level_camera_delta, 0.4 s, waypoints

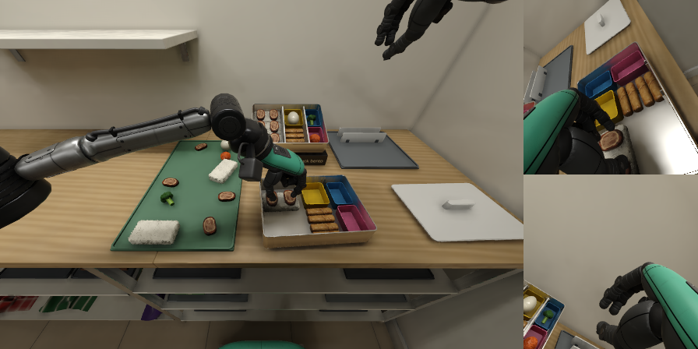R 218 38 374, 0 82 57, 0 -57 82, 14, tips 15 32 124, 24 62 126, 7 62 125, -10 40 66, -21 40 59. L 52 311 272, 0 100 2, -98 0 -21, 20, tips 15 -22 124, 15 -71 125, 6 -43 74, -10 -40 66, -22 -39 60. Base. Head 0 34. Camera 400, 0 67 74, 100 0 0

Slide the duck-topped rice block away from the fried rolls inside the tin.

R500500500500500500501t500499500i500500500m500499501r500500500l500500500 L502504497497518500499t500500500i500500500m500500500r500500500l500500500 B500500500 E500500
